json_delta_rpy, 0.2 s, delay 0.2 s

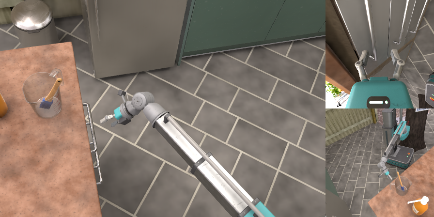R 256 -922 143, 67 -27 -69, -64 26 -73, 50. Camera 573 -318 1504, -35 -34 -87, -81 58 9

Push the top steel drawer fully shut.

{"done": true}
